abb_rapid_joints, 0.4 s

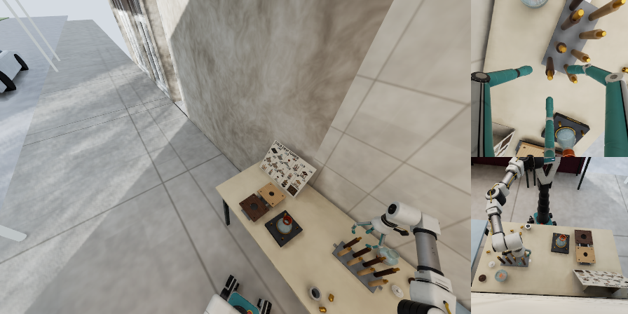R joints 82 46 -69 49 -104 96 31, 669 -427 214, 0 0 -100, -86 51 0, 71, tips 0 -42 200, 37 21 200, -36 21 200. Torso joints 401. Base. Camera 61 30 1147, 60 36 -71, 50 -87 -1
MoveAbsJ [82.3,46.2,-69.3,48.6,-104.5,96.5,30.9], vmax, fine, tool0;
g_MoveTo 71.3;
Set_thumb [0.0,-41.8,199.6];
Set_index [36.8,21.2,199.7];
Set_middle [-36.2,21.0,199.6];
Set_torso [401.3];
Set_base [0.0,0.0,0.0];

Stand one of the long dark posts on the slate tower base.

MoveAbsJ [79.6,46.3,-69.5,49.1,-104.3,93.8,31.3], vmax, fine, tool0;
g_MoveTo 39.4;
Set_thumb [0.0,-26.8,199.6];
Set_index [23.7,14.1,199.8];
Set_middle [-22.6,13.3,199.2];
Set_base [0.0,0.1,0.0];
